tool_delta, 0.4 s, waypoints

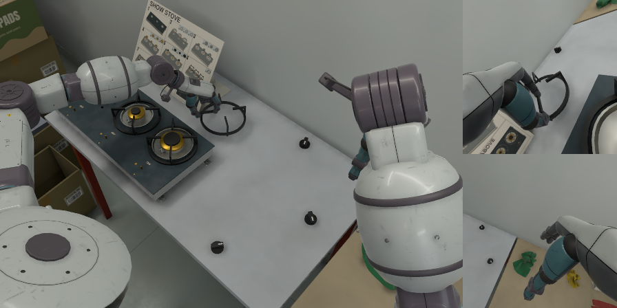R 287 601 487, 0 100 0, 77 0 63, 119, tips 21 -14 152, 30 130 154, 6 130 155. L -80 1096 1074, 14 99 3, -97 15 -20, 27, tips 21 -25 153, 22 -90 155, 9 -55 79. Base. Camera 1183, 1 78 62, 100 -1 0

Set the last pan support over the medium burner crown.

R500499500t500500500i500500500 L486521379502497483485t502473494i504528493m500500500 B500500500
